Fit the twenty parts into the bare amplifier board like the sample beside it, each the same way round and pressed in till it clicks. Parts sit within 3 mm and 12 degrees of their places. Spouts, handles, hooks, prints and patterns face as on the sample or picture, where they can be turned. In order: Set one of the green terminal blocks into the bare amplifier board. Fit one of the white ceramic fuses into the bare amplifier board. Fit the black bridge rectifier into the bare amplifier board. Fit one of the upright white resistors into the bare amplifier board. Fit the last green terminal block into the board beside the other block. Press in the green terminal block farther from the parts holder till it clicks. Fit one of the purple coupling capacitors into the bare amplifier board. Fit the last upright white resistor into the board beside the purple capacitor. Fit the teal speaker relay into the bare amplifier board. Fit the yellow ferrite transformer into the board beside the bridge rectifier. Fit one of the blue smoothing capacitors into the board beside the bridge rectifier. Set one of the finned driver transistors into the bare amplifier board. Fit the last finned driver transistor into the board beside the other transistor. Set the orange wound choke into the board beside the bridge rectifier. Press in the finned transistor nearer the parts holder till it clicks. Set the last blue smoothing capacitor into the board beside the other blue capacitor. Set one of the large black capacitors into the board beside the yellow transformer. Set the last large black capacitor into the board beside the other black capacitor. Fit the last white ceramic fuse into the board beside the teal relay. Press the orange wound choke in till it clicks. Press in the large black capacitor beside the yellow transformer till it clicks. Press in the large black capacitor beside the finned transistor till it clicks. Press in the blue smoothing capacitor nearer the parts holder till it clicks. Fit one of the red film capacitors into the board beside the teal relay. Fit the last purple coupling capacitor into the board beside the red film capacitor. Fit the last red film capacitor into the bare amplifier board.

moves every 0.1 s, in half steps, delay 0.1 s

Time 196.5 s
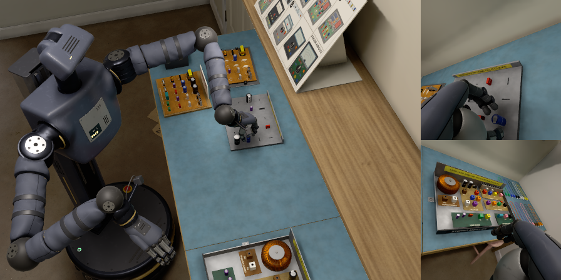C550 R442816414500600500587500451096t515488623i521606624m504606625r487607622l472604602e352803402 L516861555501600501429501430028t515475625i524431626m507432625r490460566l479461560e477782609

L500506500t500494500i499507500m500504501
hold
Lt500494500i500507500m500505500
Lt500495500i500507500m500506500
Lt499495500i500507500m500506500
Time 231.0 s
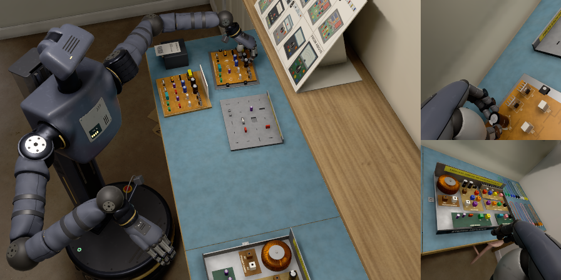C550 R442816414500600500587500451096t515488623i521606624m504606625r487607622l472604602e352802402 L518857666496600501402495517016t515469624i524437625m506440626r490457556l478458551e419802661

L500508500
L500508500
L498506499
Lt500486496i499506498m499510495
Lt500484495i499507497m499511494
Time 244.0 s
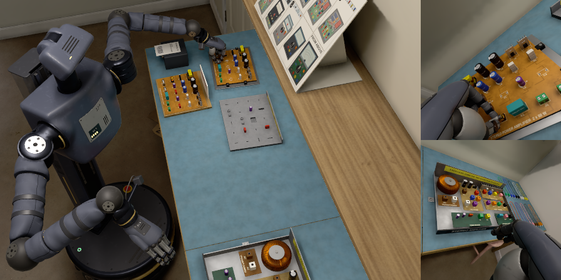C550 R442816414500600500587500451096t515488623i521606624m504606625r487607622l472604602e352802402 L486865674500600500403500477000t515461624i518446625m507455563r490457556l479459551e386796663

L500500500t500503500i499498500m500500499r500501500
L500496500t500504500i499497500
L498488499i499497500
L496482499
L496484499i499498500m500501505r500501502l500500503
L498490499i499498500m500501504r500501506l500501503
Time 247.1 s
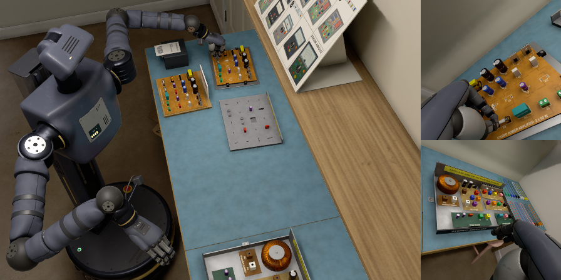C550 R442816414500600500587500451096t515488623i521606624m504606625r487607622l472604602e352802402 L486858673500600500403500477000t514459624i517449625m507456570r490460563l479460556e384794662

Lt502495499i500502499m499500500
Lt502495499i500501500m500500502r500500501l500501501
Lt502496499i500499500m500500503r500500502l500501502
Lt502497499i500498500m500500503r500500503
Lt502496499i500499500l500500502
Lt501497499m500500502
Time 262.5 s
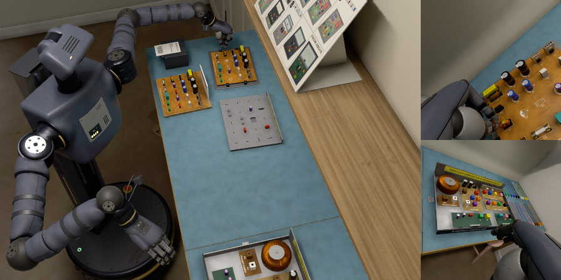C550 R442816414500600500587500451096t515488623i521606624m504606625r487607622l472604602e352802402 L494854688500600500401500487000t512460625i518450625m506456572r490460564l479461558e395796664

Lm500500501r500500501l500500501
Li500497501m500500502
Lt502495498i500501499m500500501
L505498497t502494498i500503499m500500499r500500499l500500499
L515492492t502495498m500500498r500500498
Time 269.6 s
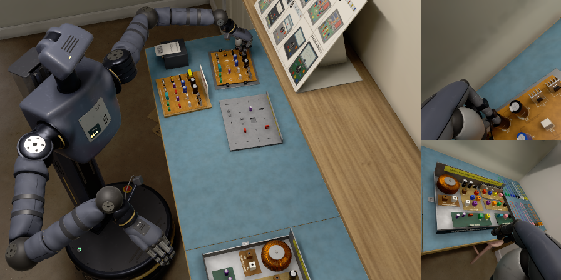C550 R442816414500600500587500451096t515488623i521606624m504606625r487607622l472604602e351802402 L516856677500600500401500487000t509453620i520457623m506456568r490458561l479460555e415794662

L500518506
L499526504i502493503
L496536505t503494498i502500500
L498548506t506482493i504512493r500500499l500500499
L498552506t507473487i505521486m500499498r500500497l500500498
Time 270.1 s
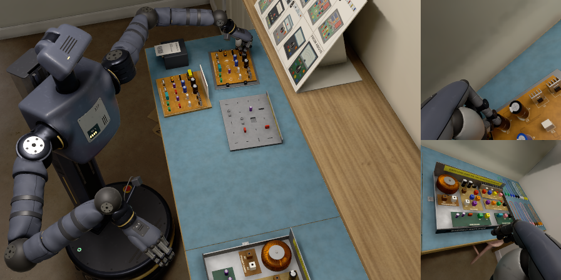C550 R441816413500600501587500451096t515488623i521606624m504606625r487607622l472604602e351802402 L517857677502600500401502486000t510453620i521459622m506456568r490458561l479460555e416794662

Li505520486m500500497
L489530509t508480490i505515490l500499498
L485504508m500500497r499499498l500499498
L489478506t508486494i503509494m500500498
L493464505i503511493r500499498l500499498
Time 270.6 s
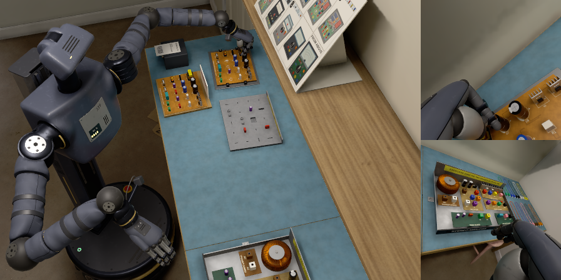C550 R442816414500600500587500451096t515488623i521606624m504606625r487607622l472604602e351802402 L517857677500600500401500487000t508443616i520467617m506454566r490458558l478459552e416794662

L498464499t508489497i502505497r500499499l500500499
L500476497t508490497i501506497l501500500
L501486498t507503503i498493503m501502499r500500501l501501501
Lt507512505i497485506m501503502r500502504l501501504
Lt507510505m500503504r500502506l501502505
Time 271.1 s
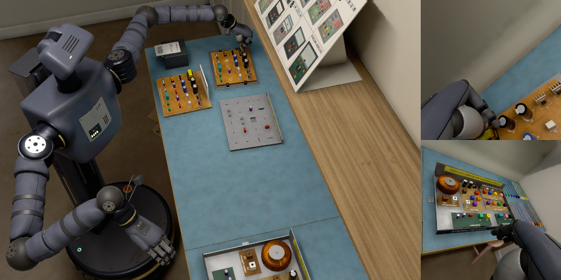C550 R442816414500600500587500451096t515488623i521606624m504606625r487607622l472604602e352802402 L516851677500600500401500487000t508448620i519461621m506454566r490457557l479459552e414793663

Lt507508504i499488505m500502505r500502506l500502505
L500500500i499489504m500501505r500501505l500501504
Lt507506502m500500504l500500503
Lm500500503r500500502
Lt506501501i500495502m500499500r500500499l501500500
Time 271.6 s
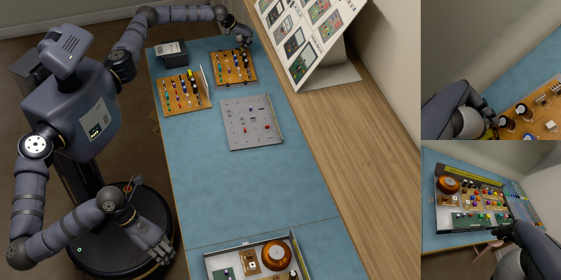C550 R442816414500600500587500451096t515488623i521606624m504606625r487607622l472604602e352802402 L516851677500600500401500487000t508452622i519458622m506457572r490460565l478461559e414793663

Lt506501501m500500498r500499498l500500498
L501500493i501495502m500500497r500500497
L503502481t505506502i500491503m500500498r500500499
L505508467m500500501r500500501l501500501
L505514454t505502501i501495502m500500499r500499500l501500500e503504500
L506514457t504501501r500499499l501499499
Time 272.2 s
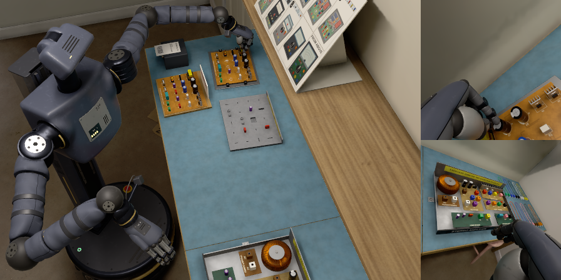C550 R442816414500600500587500451096t515488623i521606624m504606625r487607622l472604602e352802402 L517852672500600500401500487000t508452622i519456623m506456571r490459563l479461557e415793663

L504512469i501496502m500500498r500500498
L500516484t503502501m500500498r500500498l500500498
L500520497i501496502l500500499
L500524500l500500499
L500528500t502507502i500492503m500500501r500500501l500500501
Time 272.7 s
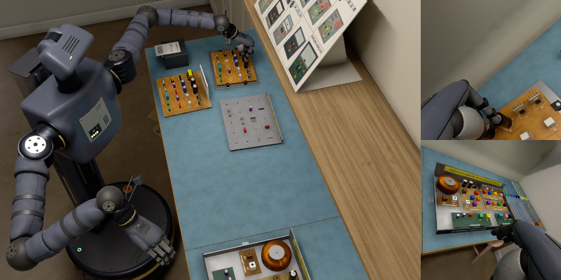C550 R442816414500600500587500451096t515488623i521606624m504606625r487607622l472604602e352802402 L518856666500600500401500487000t509451621i520456623m506456569r490459561l479460555e415793662

L499540502t503506502i499493502m500500503r500500502l500501502
L500550503t505501501i500497501r500501503
L499552504t506491498i501507497m500500501r500500501
Lt508488496i502509495m500500498r500500498l500499499
L502532504t507493499i499504498m500500497l501499498
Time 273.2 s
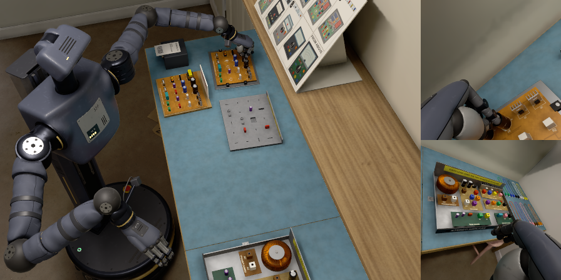C550 R441816413501600501587500451096t515488623i521606624m504606625r487607622l472604602e352802402 L518856666502600500401502486000t507451620i521458623m506456571r490460564l479461557e416792662

L505508507t508502502i498494502m500500498
L506488505t510478489i505518488l500500499
L503474503t510475487i504520487m500500497r499499498l500499498
L498466499r500500497
L497472497t510479489m500500497r500500497l500499498
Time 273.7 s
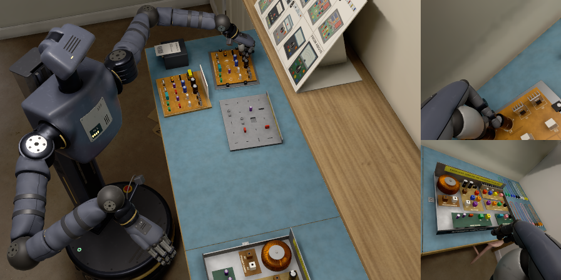C550 R442816414500600500587500451096t515488623i521606624m504606625r487607622l472604602e352803402 L519854667499600500401499487000t508446619i519464619m506455569r490459561l479460555e415792662

L500486500t506511505i497485506m500502499r500499500l500501500
R503500503 L500498503t506512505i498484507m500502502r500500503l500501503e500508500
R503500503 Lt506511505m500502504r500500505l501501504
L498500499t507493498i502504498m500500497r500499498l500499498
R497502497 Lt506500501i501497501m500500497r500500497l501499498
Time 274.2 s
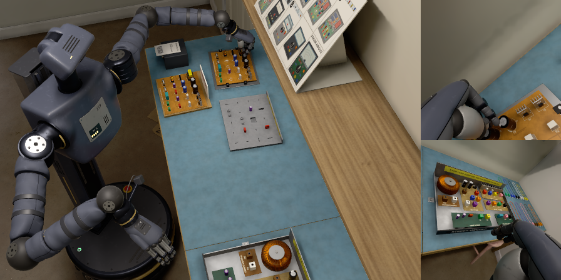C550 R442816414500600500587500451096t515488623i521606624m504606625r487607622l472604602e352802402 L518851667500600500401500487000t508450621i519458622m506456570r490459561l478460556e415793663

L494500500t505503501i499494502r500500497
R500500500 L486502504t503505502m500500498r500500499l500500499
L472506508i499495502m500500499r499500500l500501500
L460510510m500501500r499500501l500500501
L458516509t504503501i501496502m500501501
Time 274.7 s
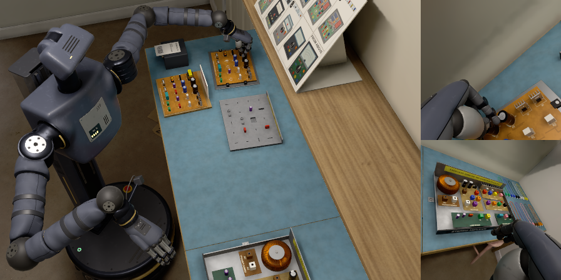C550 R442816414500600500587500451096t515488623i521606624m504606625r487607622l472604602e352802402 L515851667500600500401500487000t509450621i519457622m506455566r490459559l478459553e411793663

L467522508t503503501r500500501
L479522506i501496502m500500501
L492518503
L498516499
L501518498t502507502i500493502m500500501r500500501l501501501
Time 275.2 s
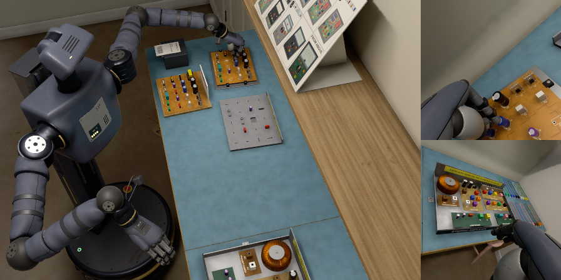C550 R442816414500600500587500451096t515488623i521606624m504606625r487607622l472604602e352802402 L507856669500600500401500487000t509451621i520456623m506456567r490459560l478459555e405793664

L500522500i500492503m500500503r500501503l501501502
L500526500t502503501i501496502m500500504r500501503l500501503
L497536500t504493498i502505498m500500502l500500501
L497546503t506482492i504516491m500500499r500499499l500500499e504514498
L498548506t506490497i500508496m500500497r500499498e501512498
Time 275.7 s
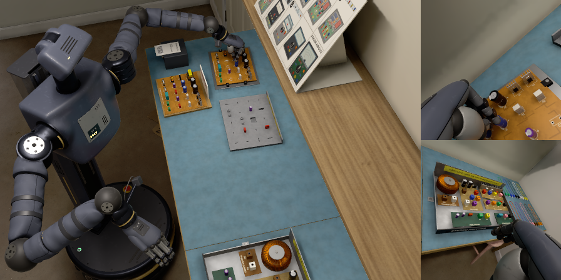C550 R441816413500600501587500451096t515488623i521606624m504606625r487607622l472604602e352802402 L507859668502600500401502487000t509450620i522459622m506456571r490460563l478460557e405794664

Lt506495499i500501500r500499498l501499498
L506526508t507494500i501503499m500500497r500499497l501499498
L506504508t507494499i502506497l500499498
L506486505t507499501i500501500m500501498r500500499l500500499
L502474504t506509504i499488504m500501501r500501502l500501502
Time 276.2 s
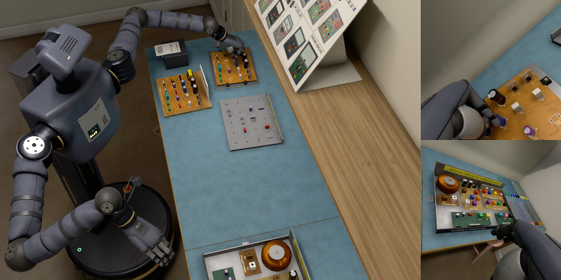C550 R442816414500600500587500451096t515488623i521606624m504606625r487607622l472604602e351802402 L507859668500600500401501487000t508448620i519461621m506455568r490458559l479459554e405794664

L498466499m500502503r500501504l501501504
L497472497t507508504i498490504m500501504r500501505
L500486500t510474486i504523486m500500499r500500499l500500499
Lm500500497l500500498
Lt506507503i498490504
